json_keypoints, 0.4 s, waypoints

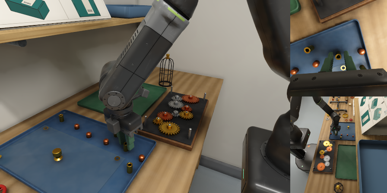R 502 94 34, -4 -13 -99, -96 27 0, 27. Camera 263 483 428, 38 -81 -45, -90 -44 4
{"arm": {"points": [507.3, 110.3, 152.4, 525.1, 87.9, 33.5, 479.7, 100.6, 33.6]}}

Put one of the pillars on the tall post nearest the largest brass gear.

{"arm": {"points": [506.1, 110.2, 149.7, 512.2, 91.6, 30.9, 492.7, 96.8, 30.8]}}
